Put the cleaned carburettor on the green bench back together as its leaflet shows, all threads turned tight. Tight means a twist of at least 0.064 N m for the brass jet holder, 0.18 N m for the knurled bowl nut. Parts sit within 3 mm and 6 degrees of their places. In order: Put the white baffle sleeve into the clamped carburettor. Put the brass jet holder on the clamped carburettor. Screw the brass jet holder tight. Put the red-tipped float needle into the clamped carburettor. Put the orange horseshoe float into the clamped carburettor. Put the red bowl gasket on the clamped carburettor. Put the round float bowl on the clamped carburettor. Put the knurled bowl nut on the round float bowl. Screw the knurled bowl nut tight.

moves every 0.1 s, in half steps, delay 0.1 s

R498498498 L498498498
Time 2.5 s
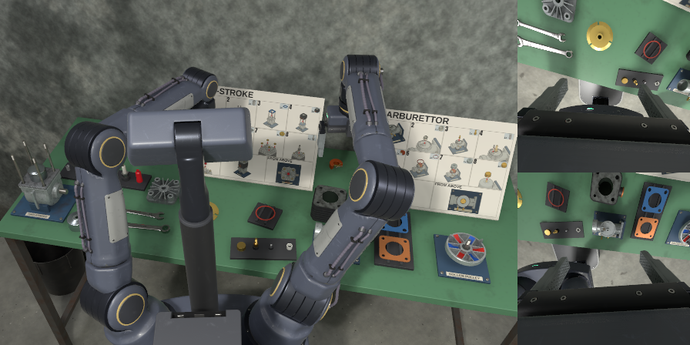C544 R556703474500600500600500505110e556657397 L468723489500600500600500505110e425659424

R498492498 L498494498
R498480498e500482500 L498480498e500482500
R498464498e500464500 L498464498e500464500
R498450498e500456502 L500450498e500456500
R498448498e502458502 L500448498e500458500
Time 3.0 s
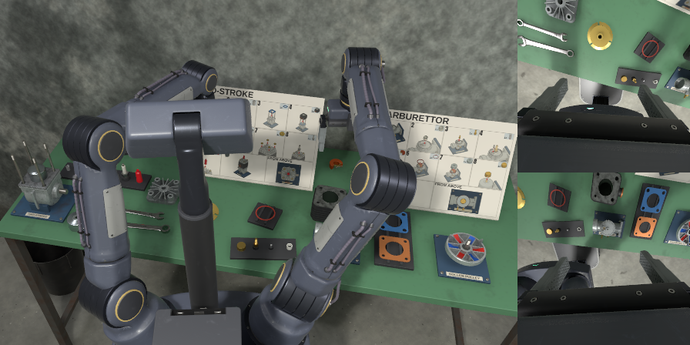C544 R556697474500600500600500505110e556653397 L468717489500600500600500505110e425655423

R498452498e500458502 L498452498e500458500
R498458498e500458500 L498458498e500458500
R500466498e500458498 L498466498e500458500
R498480498e500468498 L498480498e500470502
L498494498
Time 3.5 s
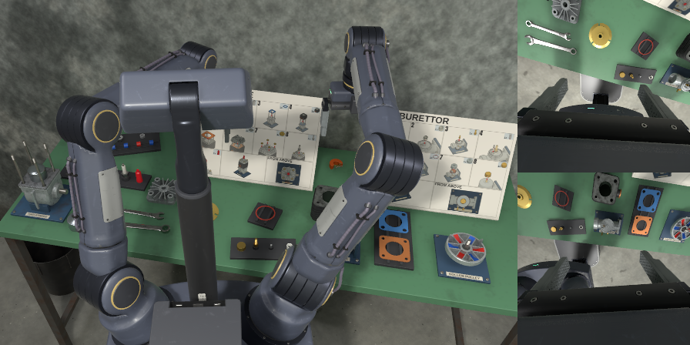C544 R556686474500600500600500505110e556642397 L468707489500600500600500505110e425644423

hold
hold
hold
hold
B500496500
B500487501
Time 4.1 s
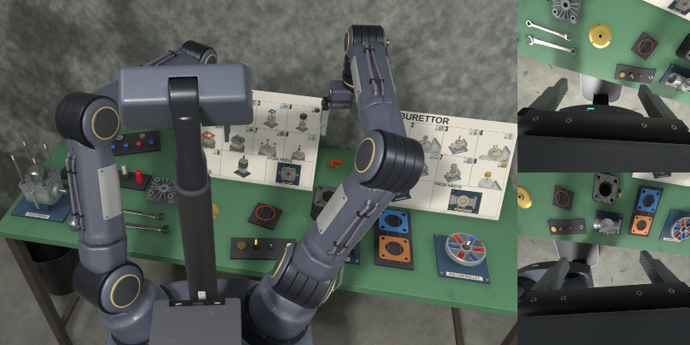C544 R556686474500600500600500505110e556640397 L468706489500600500600500505110e425642424

B501475503
B502463504
R506500499 B502453505
B502445506
B502439506
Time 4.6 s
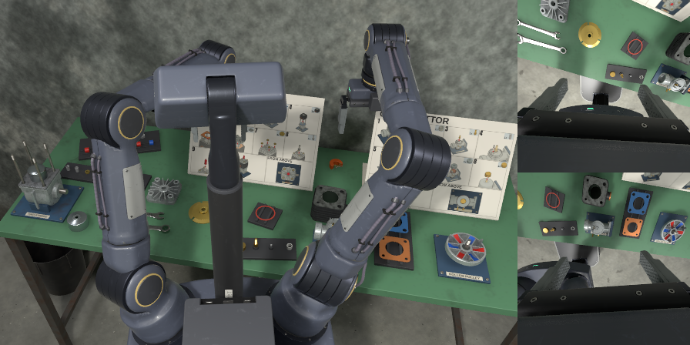C544 R569686476500600500600500506110e571640399 L481706490500600500600500506110e439642425

B502435506
B502435507
B502437507
B502438507
B502443506
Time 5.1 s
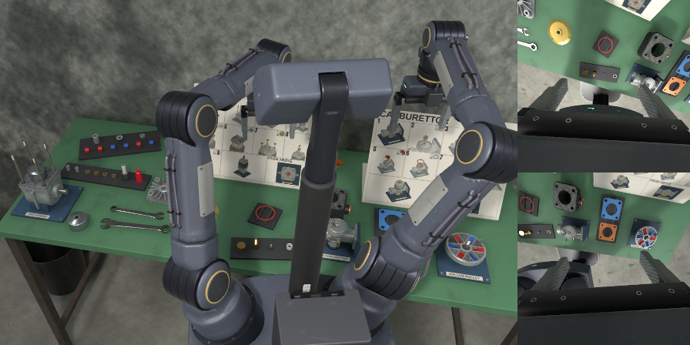C544 R601686482500600500600500509110e604640404 L512706493500600500600500509110e472642427

B502451505
B502461504
B501472502
B500483501
hold
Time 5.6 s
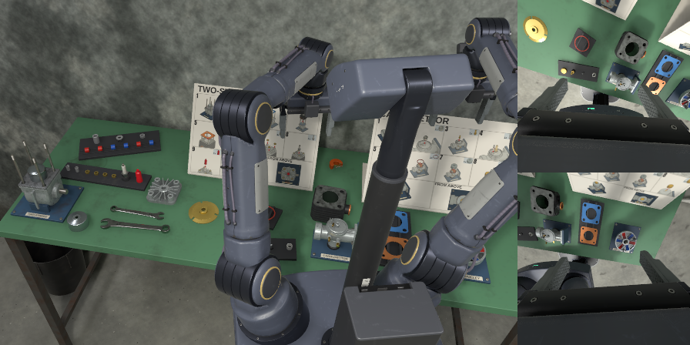C544 R623686486500600500599500510110e628640409 L535706496500600500599500510110e495642429

hold
hold
hold
hold
hold
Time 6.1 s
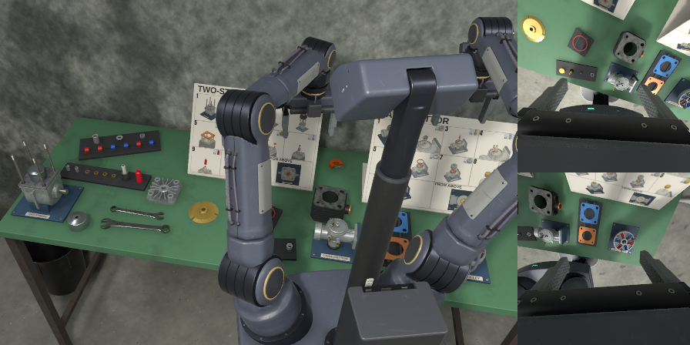C544 R625686486500600500599500510110e629640409 L536706496500600500599500510110e497642429

hold
L494522487500500500460
L492550474500500500460
L487574466502500498460
L485588457502500498460
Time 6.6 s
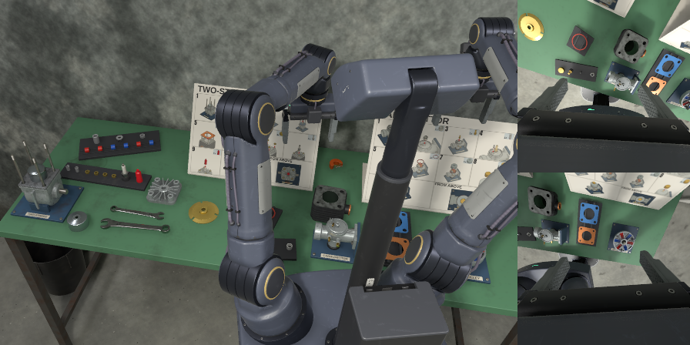C544 R625686486500600500599500510110e629640409 L535711494500600500599500510105e496642428

L485596453500500500460
L485596455500500500460
L485594457500500500469
L485596453
L485594453
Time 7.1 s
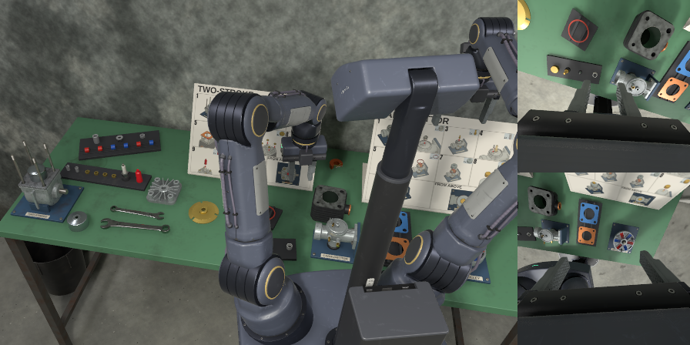C544 R625686486500600500599500510110e629640409 L531737483500600500599500510033e493641426

L485594455
L485596455
L487592457
L489570466
L492546476
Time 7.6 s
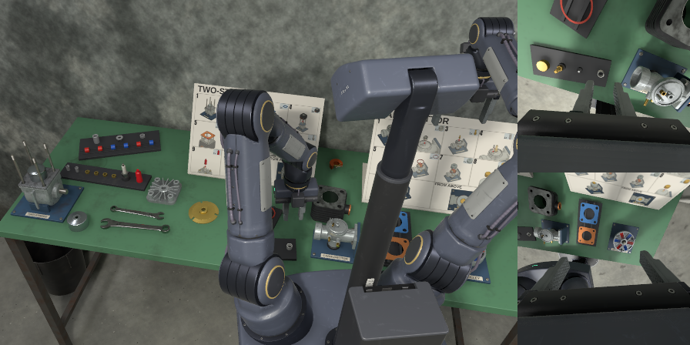C544 R625686486500600500599500510110e629640409 L528763471500600500599500510031e497644432

L494526485
L497514491
hold
hold
hold
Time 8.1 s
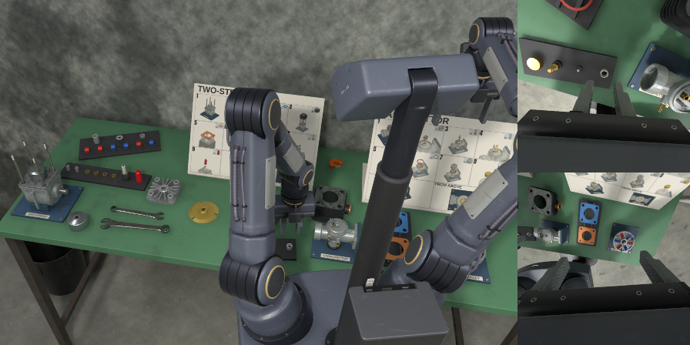C544 R625686486500600500599500510110e629640409 L527770468500600500599500510031e499645436

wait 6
L499498496
hold
hold
hold
L500524498
L500550498
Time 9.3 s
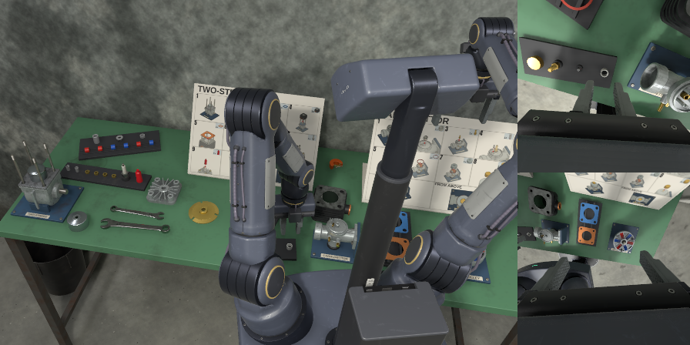C544 R625686486500600500599500510110e629640409 L527770468500600500599500510031e499645436

L500562498
L500558498
L500546498
L498530498
L498514498
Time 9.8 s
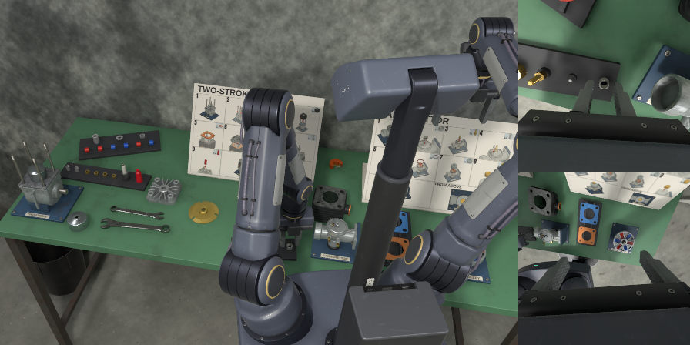C544 R625686486500600500599500510110e629640409 L527784468500600500599500510031e508653447

hold
hold
hold
L500500498500500500483
hold
hold
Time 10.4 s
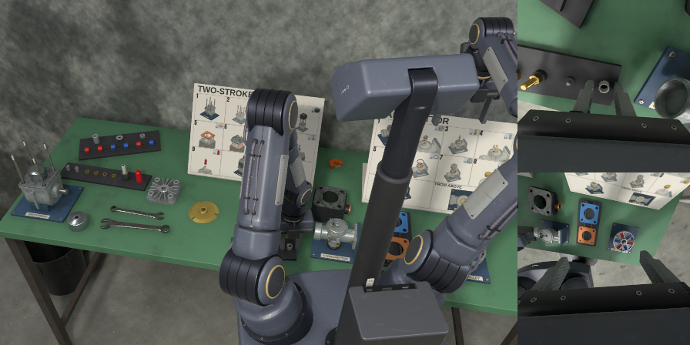C544 R625686486500600500599500510110e629640409 L527786468500600500599500510031e509654448

hold
hold
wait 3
L500476498500492500500
L506452499500482500500
L524430502500466500500
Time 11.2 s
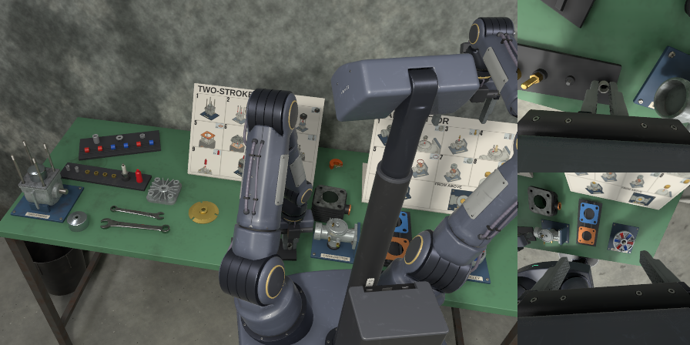C544 R625686486500600500599500510110e629640409 L527785468500600500599500513016e508653447

L540420504500450500500
L554418505500438500500
L562418506500430500500
L568422507500426500500
L570424507500424498500
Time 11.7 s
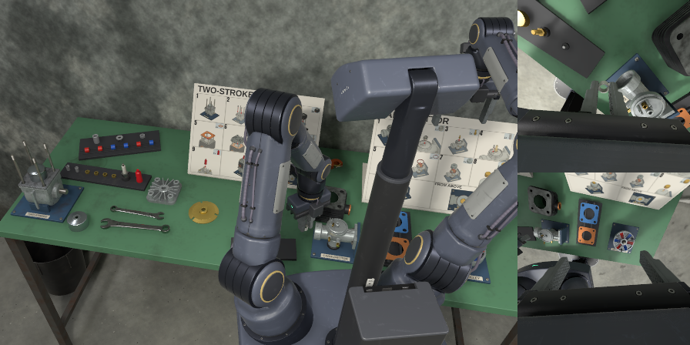C544 R625686486500600500599500510110e629640409 L539764469500600500582500557016e510643431

L570432507500426498500
L564444506500430500500
L552478504500440500500
L540510502500450500500
L522532501500470500500
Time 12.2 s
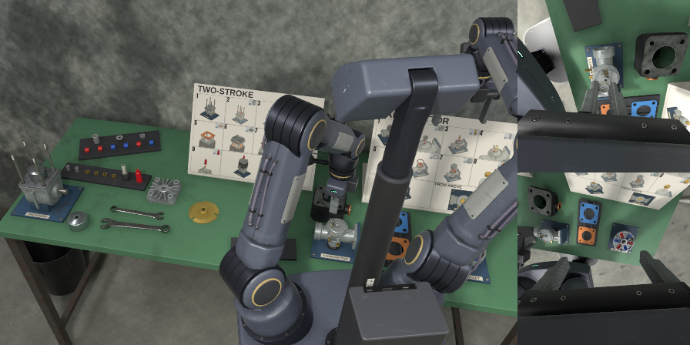C544 R625686486500600500599500510110e629640409 L556749471500600500531500595016e520642421

L508538499500486500500
L498528498
L498514498
hold
L498502498
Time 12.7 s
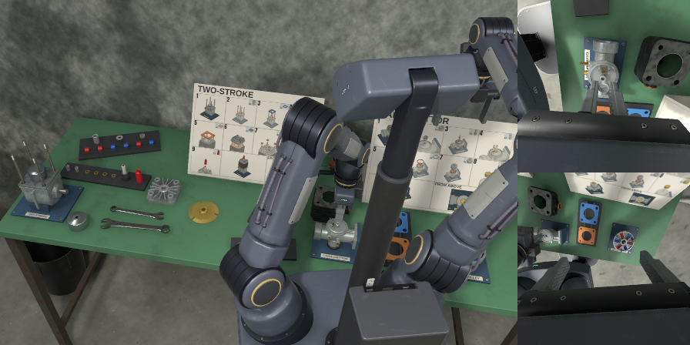C544 R625686486500600500599500510110e629640409 L559756471500600499516501599016e527645424

hold
hold
hold
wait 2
L498516498502500498500
L499532496
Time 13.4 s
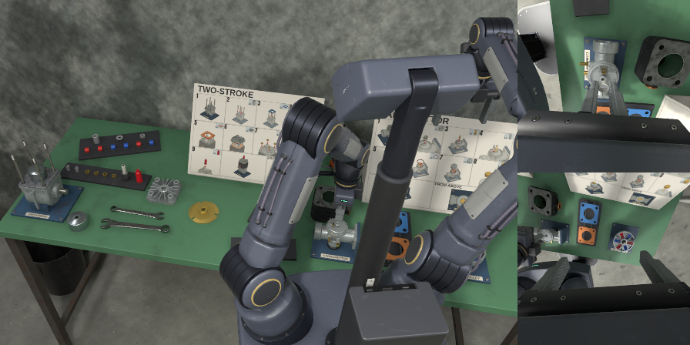C544 R625686486500600500599500510110e629640409 L560757472500600500517500599016e527645424

L499532496
L499520496
L498512498
L498512498
L498512498
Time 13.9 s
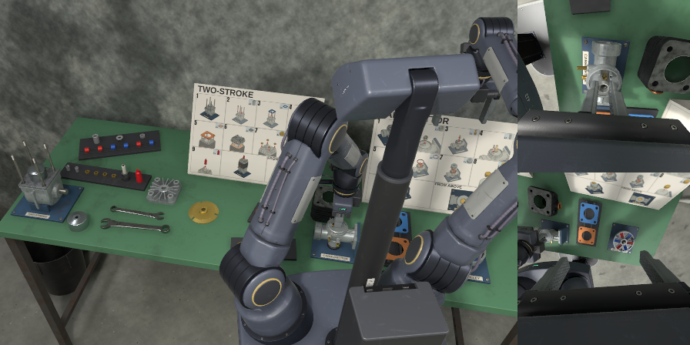C544 R625686486500600500599500510110e629640409 L560764471500600500517499599016e529647427

L498512498
hold
hold
hold
L498498498500500500508
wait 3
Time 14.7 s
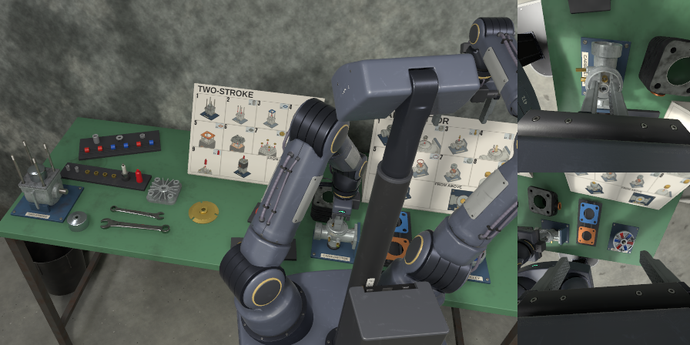C544 R625686486500600500599500510110e629640409 L559766471500600500517500599016e531648428

hold
hold
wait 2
L498472498
L494444499500498500500
L478432497500496500500
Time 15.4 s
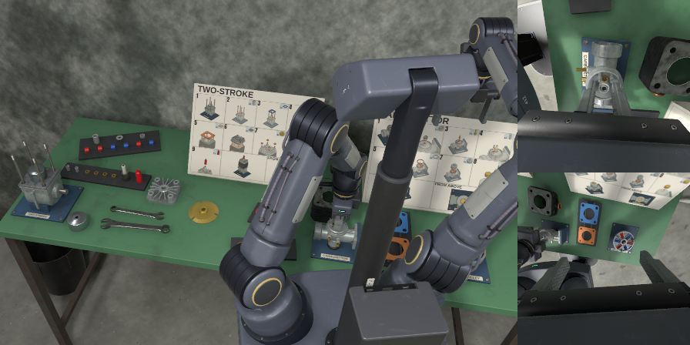C544 R625686486500600500599500510110e629640409 L559764471500600500517500599024e530647427

L454442495500492500500
L424472492500488500500
L400500492500486500500
L394522491500486500500
L394532491500484500500
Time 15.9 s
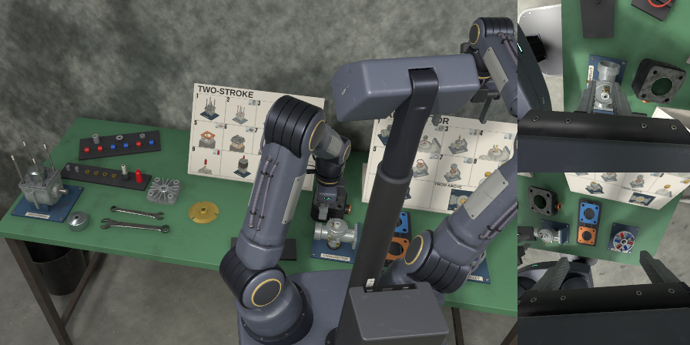C544 R625686486500600500599500510110e629640409 L545753470500600501508499600024e517641420

L396538492500484500500
L394538491500486502500
L396536490500488502500
L400536490500488500500
L420528493500492500500
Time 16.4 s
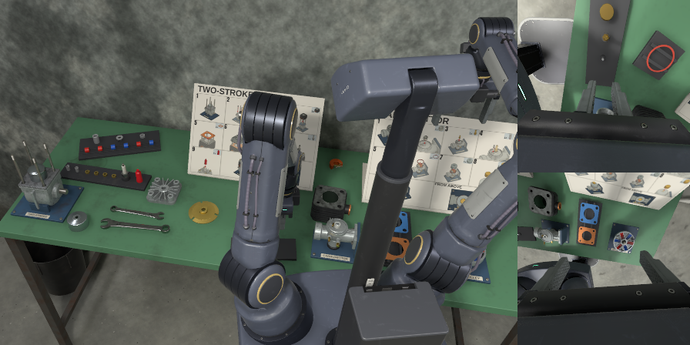C544 R625686486500600500599500510110e629640409 L517763468500600500495500600024e506640424

L446518496500496500500
L470510497
L482506497
hold
hold
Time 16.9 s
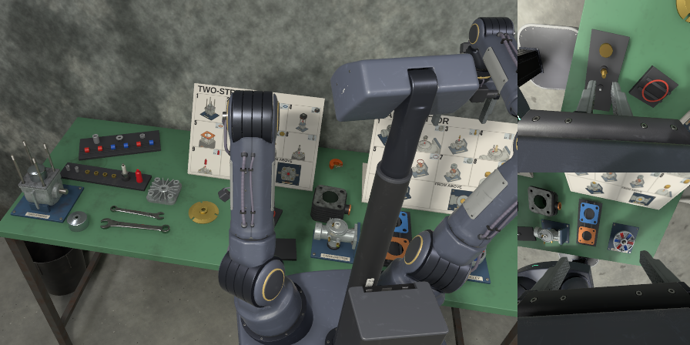C544 R625686486500600500599500510110e629640409 L503768467501600500491500600024e499642428

hold
hold
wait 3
L498522500
L498544500500498502500
L498550500
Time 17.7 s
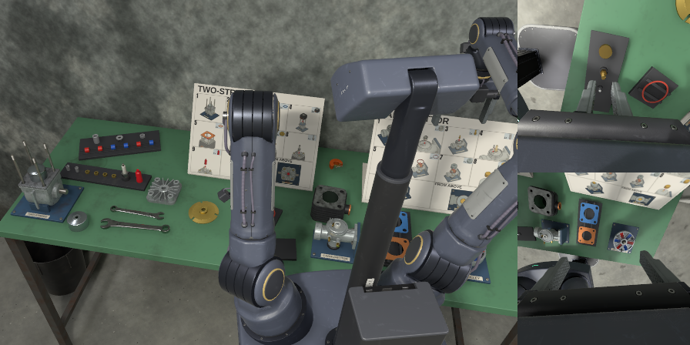C544 R625686486500600500599500510110e629640409 L503770468501600500491500600024e500643430

L500544500
L500536498
L499526496
L498512498
hold
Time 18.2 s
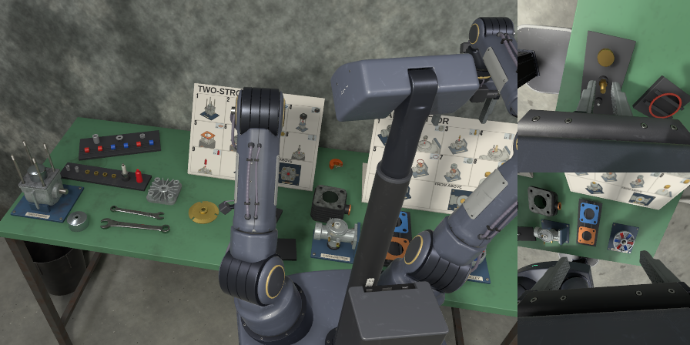C544 R625686486500600500599500510110e629640409 L503781468500600500490500599024e503649442

hold
L500500498
L500500498502500500483
hold
hold
hold
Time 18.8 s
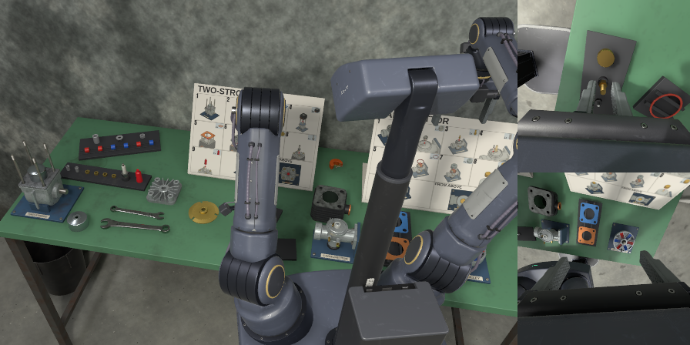C544 R625686486500600500599500510110e629640409 L503782468500600501490499599024e503649442

hold
hold
hold
hold
L498486498500500500497
L502470498
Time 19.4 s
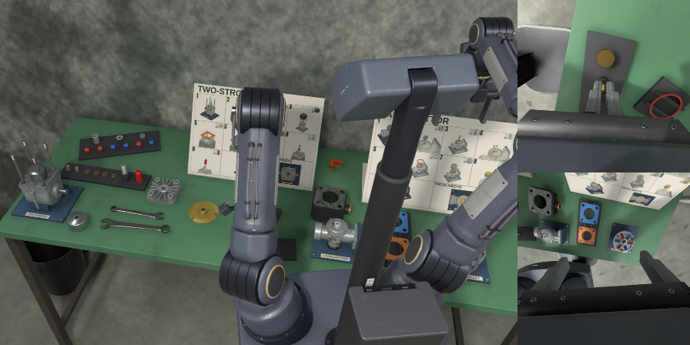C544 R625686486500600500599500510110e629640409 L503782468500600501490499599007e503649442

L516452499500492500500e499474453
L534440501500484500500e509470443
L562432504500476500500e530472438
L587434504500472500500e548478441
L597442503500468498500e553486450
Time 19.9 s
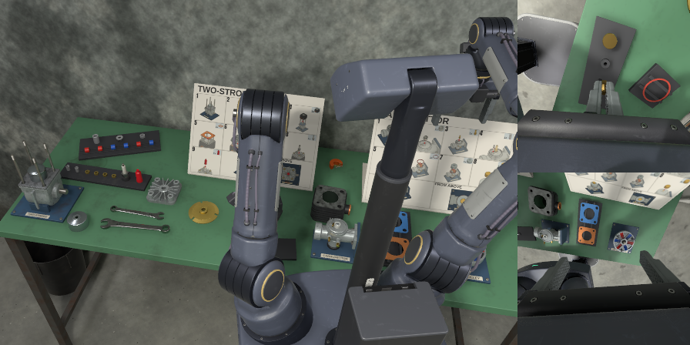C544 R625686486500600500599500510110e629640409 L510769468500600500479500598006e506642429

L598448505500466498500e554494456
L600452506500464500500e555500462
L603452504500464500500e554502466
L601454504500466498500e553506472
L603460504500468498500
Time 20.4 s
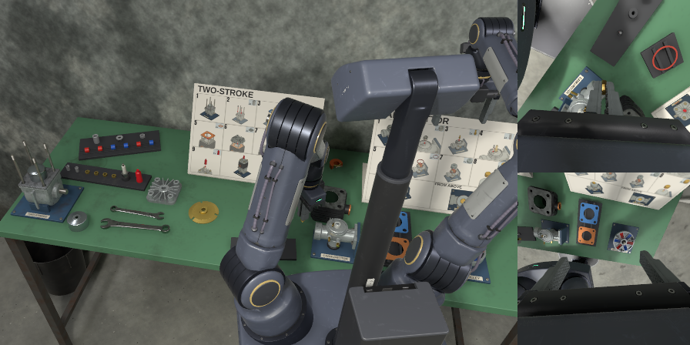C544 R625686486500600500599500510110e629640409 L537755470499600500450499587006e520640417

L592480505500474500500
L576502504500480500500
L544522501500488498500
L516532499500496498500
L500526498
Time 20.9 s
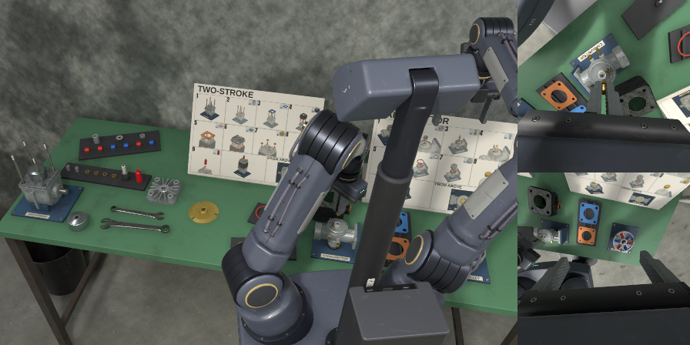C544 R625686486500600500599500510110e629640409 L559752471499600500433499574006e534645415

L498514500
hold
L498500498
hold
hold
hold
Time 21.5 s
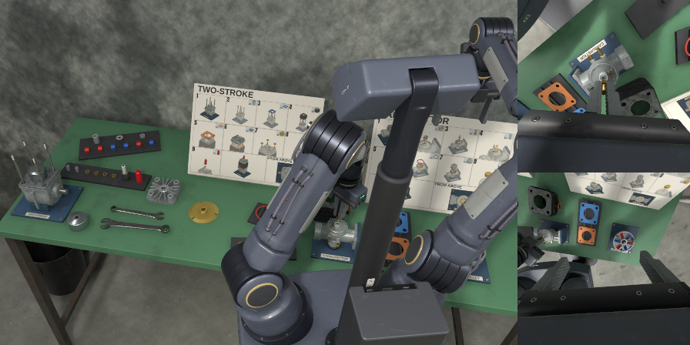C544 R625686486500600500599500510110e629640409 L559756471500600500432500574006e536646416

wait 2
L498508498
L498516498
L499516496
L498512498
L496508497
L496508497500500500505
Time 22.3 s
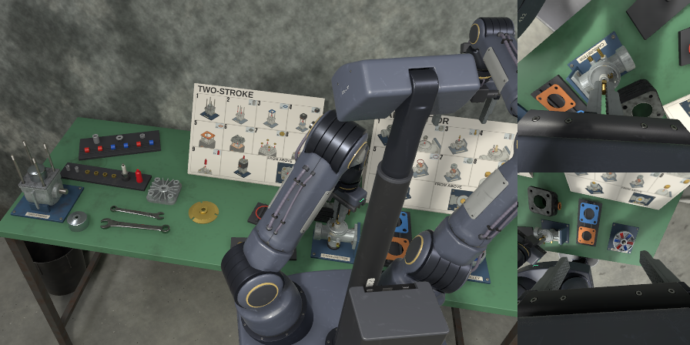C544 R625686486500600500599500510110e629640409 L560759471500600500433500574007e537647418

hold
hold
hold
hold
hold
L498506498500546500500
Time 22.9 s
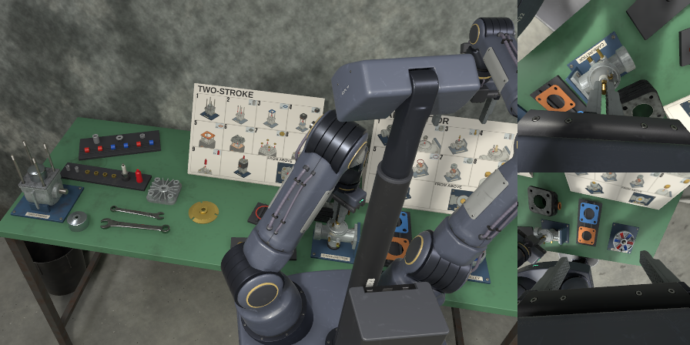C544 R625686486500600500599500510110e629640409 L559759471500600500433500574007e537647418

L498506498500592500500
L498506498500612500500
L498504498500612500500
L498504498500614500500
L498504498500614500500
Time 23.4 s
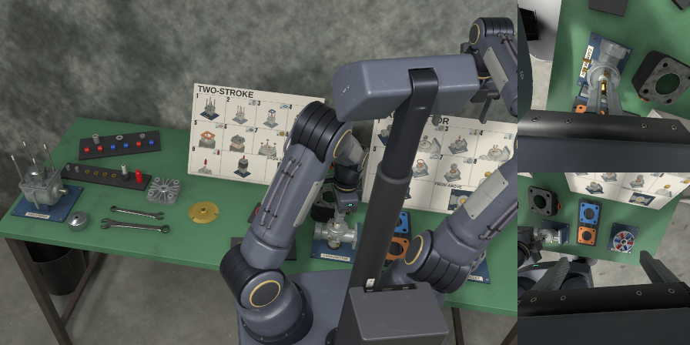C544 R625686486500600500599500510110e629640409 L559760471500600500500500600007e530646424

L498504498500614500500
L498504498500614500500
L498504498500614500500
L498504498500614500500
L498504498500614500500
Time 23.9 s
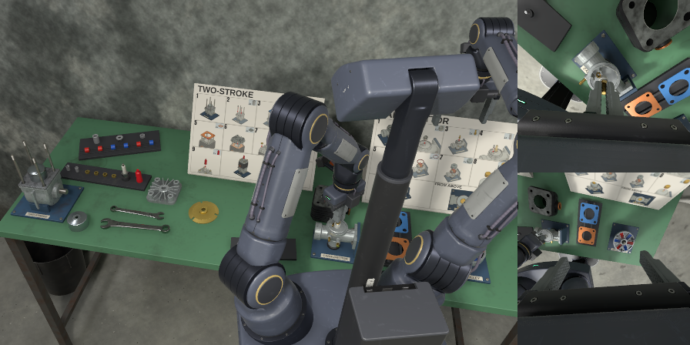C544 R625686486500600500599500510110e629640409 L559760471500600500586500550007e520646432

L498504498500614500500
L498504498500612500500
L498504498500614500500
L498504498500614500500
L498504498500616500500
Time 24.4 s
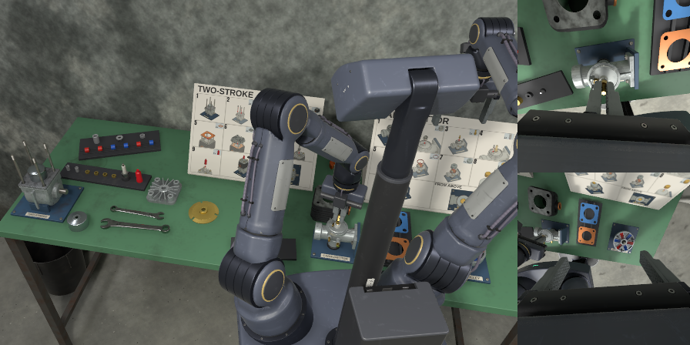C544 R625686486500600500599500510110e629640409 L559760471500600500588500452007e511648439

L498504498500614500500
L498504498502614500500
L498504498500614500500
L498504498500612500500
L498504498500616500500
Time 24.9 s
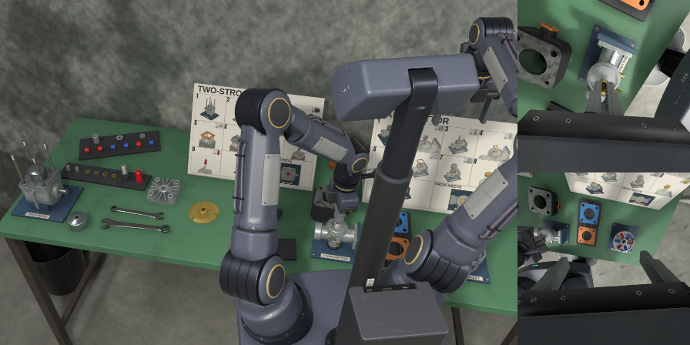C544 R625686486500600500599500510110e629640409 L559760471500600500502500400007e504652446

L498504498500612500500
L498504498500612500500
L498504498500614500500
L498504498500614500500
L498504498500614500500
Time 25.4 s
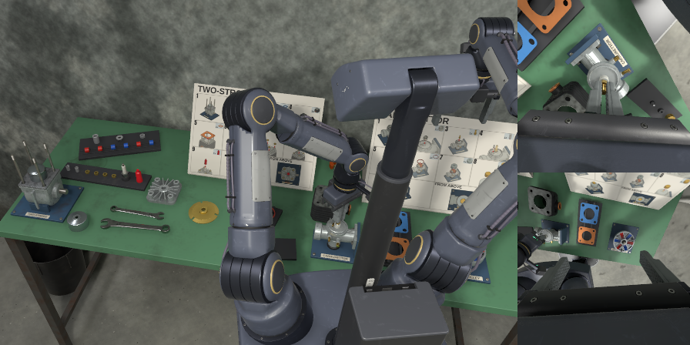C544 R625686486500600500599500510110e629640409 L559760471500600500414500448007e497658453

L498504498500612500500
L498504498500612500500
L498504498500614500500e475536528
L498504498500612500500
L498504498500614500500
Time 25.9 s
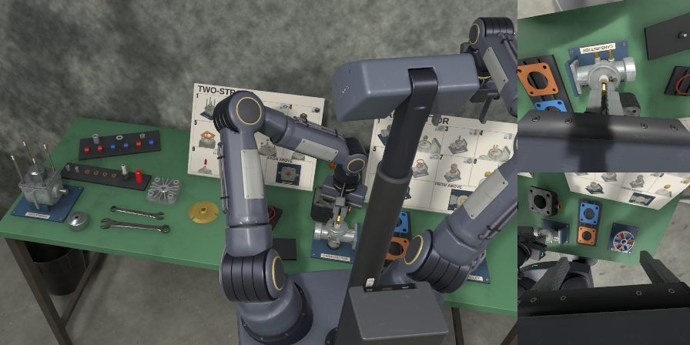C544 R625686486500600500599500510110e629640409 L559760471500600500412500548007e491665460

L498504498500608500500
L498504498500566500500
L498502498500526500500
hold
hold
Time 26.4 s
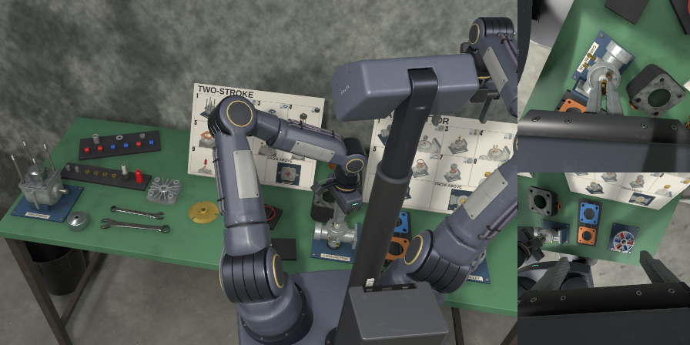C544 R625686486500600500599500510110e629640409 L559760471500600500465500594007e488671463

L498502498500500500510
L498502498500500500508
hold
hold
L498500498500492500500
L498500498500454500500
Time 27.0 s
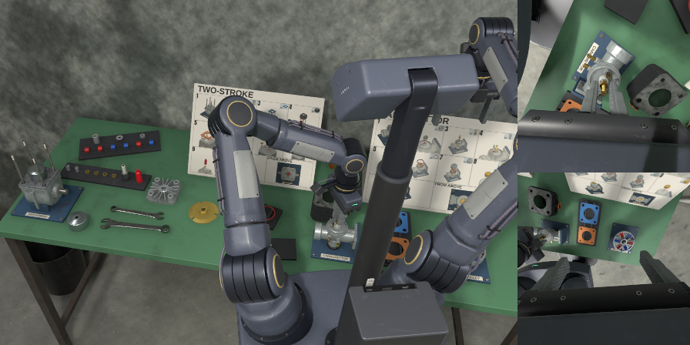C544 R625686486500600500599500510110e629640409 L559760471500600500465500594015e488671464

L498500498500412500500
L498498498500392500500
L498498498500388500500
L500498498502388500500e517474480
L500498498502386500500
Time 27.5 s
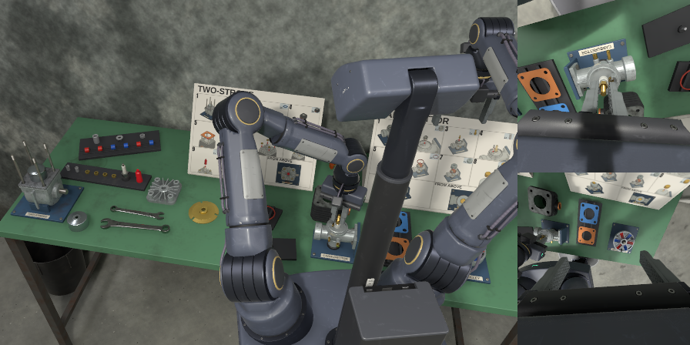C544 R625686486500600500599500510110e629640409 L559760471500600500411500546015e491665459

L498498498500386500500
L498498498500388498500
L498500498500386500500
L498500498500388500500
L500498500500388500500
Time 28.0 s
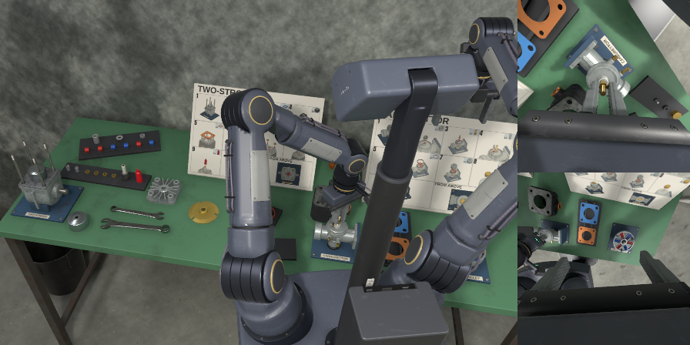C544 R625686486500600500599500510110e629640409 L559760471500600500422500437015e497658453

L498498500500388500500
L498498498500388500500
L498498498500388500500
L498498498500390500500
L498500498500388500500
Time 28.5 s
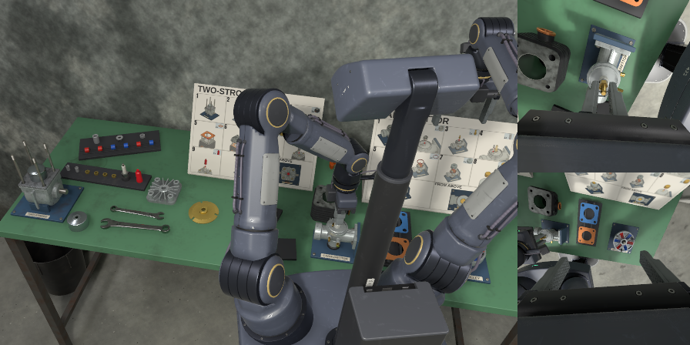C544 R625686486500600500599500510110e629640409 L559760471500600500515500401015e504652446

L498500498500388500500
L498498498502388500500
L498498498500390500500
L498498498500390500500
L498500500500388500500
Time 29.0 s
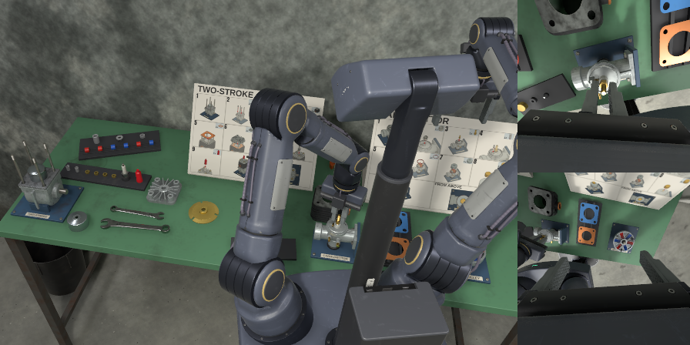C544 R625686486500600500599500510110e629640409 L559760471500600500593500463015e512648439

L498500498500388500500
L498498498500388500500
L498498498502386500500
L498500498502390500500
L498500498500390498500
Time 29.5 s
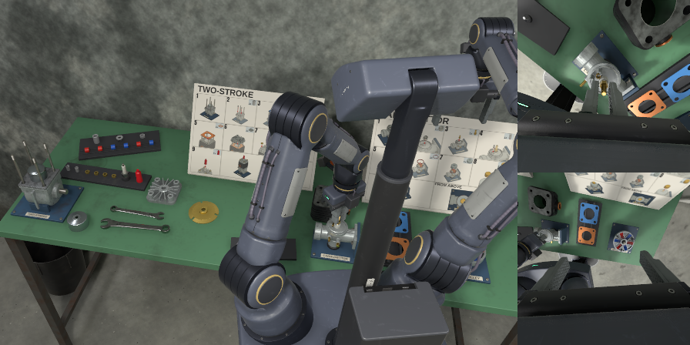C544 R625686486500600500599500510110e629640409 L559760471499600500578500562015e521646432

L498498498500390498500
L498498498500390500500
L498500498500388500500
L498500498500390500500
L498498498500390500500e536506475
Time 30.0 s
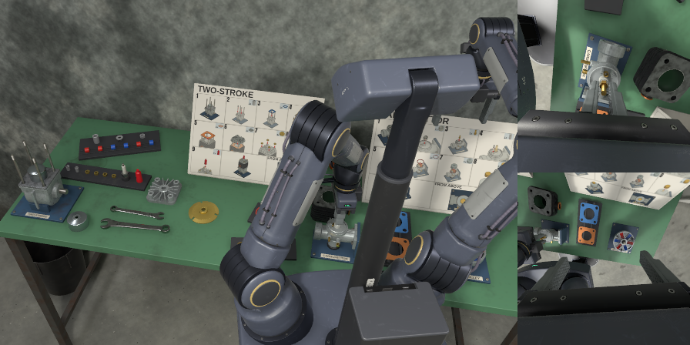C544 R625686486500600500599500510110e629640409 L559760471500600500487500599015e530646424

L498498498500396500500
L498500498502436500500
L498500498502474500500
hold
hold
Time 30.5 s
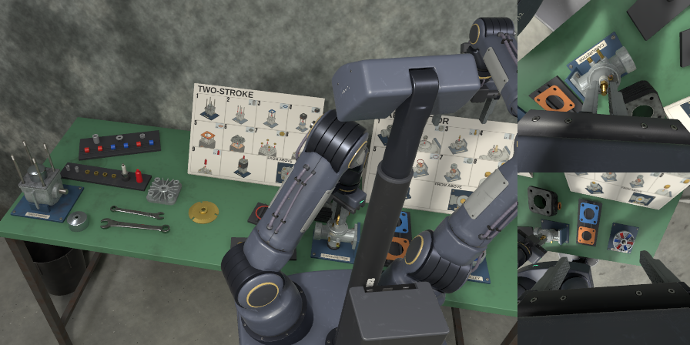C544 R625686486500600500599500510110e629640409 L559760471500600500432500573015e538647419

L498498498500502500486
hold
hold
hold
L498498498500508500500
L498498498500546500500
